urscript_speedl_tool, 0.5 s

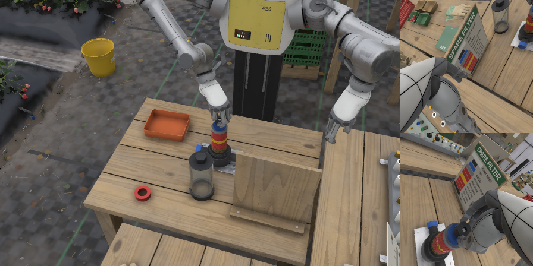R 44 962 963, -1 100 0, 47 1 -88, 24, tips 15 30 134, 26 71 135, 6 69 135, -11 47 60. L 404 836 809, 30 92 26, 66 -40 64, 104, tips 9 9 133, 26 -112 135, 6 -112 135, -11 -43 72. Base. Camera 1186, -2 73 68, 100 2 0

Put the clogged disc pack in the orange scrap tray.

speedl(in_tool([-0.089, -0.041, -0.080, -0.02, 0.00, 0.29]), a=5) # right
rq_move(234) # right
set_thumb([0.000, -0.002, 0.000]) # right
set_index([0.000, 0.000, 0.000]) # right
set_middle([0.000, 0.000, 0.000]) # right
set_ring([0.000, 0.000, 0.000]) # right
speedl(in_tool([0.124, -0.058, 0.004, -0.13, 0.21, -0.56]), a=5) # left
rq_move(52) # left
set_thumb([0.001, -0.019, 0.000]) # left
set_index([-0.001, 0.017, -0.001]) # left
set_middle([0.000, 0.022, 0.000]) # left
set_ring([0.000, 0.000, 0.000]) # left
set_base([0.000, 0.000, 0.000])
